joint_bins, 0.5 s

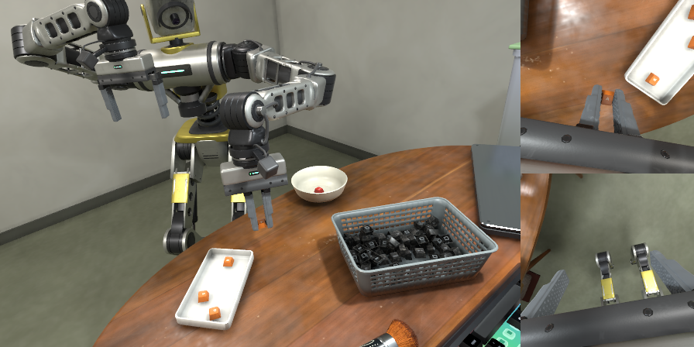R joints 115 6 -88 81 -66 98 -103, 402 39 243, 0 0 -100, 0 -100 0, 110. L joints 78 45 -71 73 73 -92 44, 562 324 67, 13 5 -99, 32 -95 0, 16. Torso joints 274. Camera 1039 456 432, -86 -22 -47, -18 98 -13

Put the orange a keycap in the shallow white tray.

128 128 128 128 128 128 128 255 140 64 125 34 124 143 42 0 128
